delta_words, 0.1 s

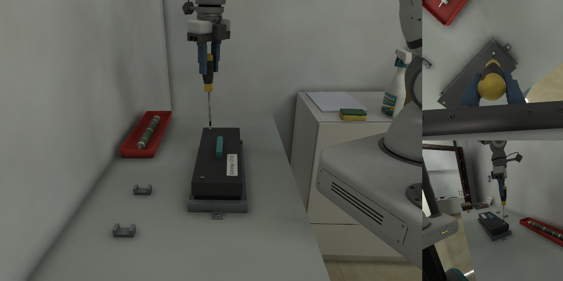R -10 174 821, -4 100 2, 69 2 72, 33. Base. Camera 422, -1 43 90, 100 2 0

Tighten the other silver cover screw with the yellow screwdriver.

R left 1 down 6 away 1 close 10
